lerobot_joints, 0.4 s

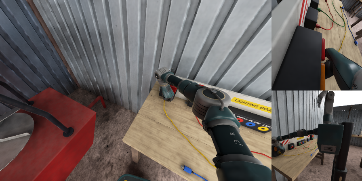R joints 80 8 -99 43 -103 94 -14, 670 -97 48, 27 13 -95, -56 -79 -26, 27, tips 14 27 124, 24 69 125, 6 69 126, -10 41 62, -21 39 57. Torso joints 718. Base. Camera 134 16 622, 68 16 -71, 22 -97 0
{"j1.pos": 80.3, "j2.pos": 8.0, "j3.pos": -98.8, "j4.pos": 42.7, "j5.pos": -103.1, "j6.pos": 94.4, "j7.pos": -14.4, "grip.pos": 28, "thumb_x.pos": 14.0, "thumb_y.pos": 26.9, "thumb_z.pos": 123.8, "index_x.pos": 23.9, "index_y.pos": 69.2, "index_z.pos": 125.3, "middle_x.pos": 6.1, "middle_y.pos": 69.3, "middle_z.pos": 125.6, "ring_x.pos": -9.8, "ring_y.pos": 40.5, "ring_z.pos": 62.2, "little_x.pos": -21.3, "little_y.pos": 39.0, "little_z.pos": 56.6, "t1.pos": 718.3, "forward.pos": 0.0, "left.pos": 0.0, "turn_left.pos": 0.0}

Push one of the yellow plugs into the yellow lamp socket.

{"j1.pos": 80.3, "j2.pos": 8.5, "j3.pos": -98.8, "j4.pos": 43.7, "j5.pos": -103.0, "j6.pos": 94.6, "j7.pos": -13.8, "grip.pos": 27, "thumb_x.pos": 14.4, "thumb_y.pos": 26.3, "thumb_z.pos": 123.8, "index_x.pos": 23.9, "index_y.pos": 66.5, "index_z.pos": 125.7, "middle_x.pos": 6.1, "middle_y.pos": 66.2, "middle_z.pos": 125.5, "ring_x.pos": -9.9, "ring_y.pos": 40.4, "ring_z.pos": 65.9, "little_x.pos": -21.4, "little_y.pos": 39.2, "little_z.pos": 58.9, "t1.pos": 718.3, "forward.pos": 0.0, "left.pos": 0.0, "turn_left.pos": 0.0}
